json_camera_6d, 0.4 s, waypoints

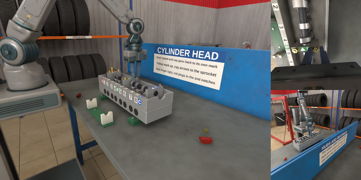R 2 -78 774, 2 94 35, 79 -22 56, 21. Base. Camera 1156, -1 -94 -34
{"arm": {"position": [0.002, -0.078, 0.774], "rotation": [-0.606, -0.269, 0.748, 0.795, -0.224, 0.564], "gripper": 0.021}, "base": [0.000, 0.000, 0.000]}

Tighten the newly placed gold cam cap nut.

{"arm": {"position": [0.002, -0.078, 0.773], "rotation": [-0.929, -0.116, 0.351, 0.369, -0.328, 0.869], "gripper": 0.000}, "base": [0.000, 0.000, 0.000]}
